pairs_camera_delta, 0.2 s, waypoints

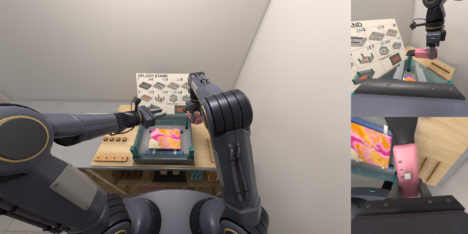R 123 16 659, 11 83 54, 93 -28 25, 44. L -71 -24 612, 73 -20 66, 63 57 -53, 26. Base. Head 0 47. Camera 731, 0 -68 -73

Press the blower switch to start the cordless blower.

R: position x=-11 y=-1 z=-7 rotation rx=-1.1 ry=-6.5 rz=-7.0 grip=-10 | L: position x=+0 y=+0 z=+0 | base forward=+0 left=+0 turn_left=+0.0
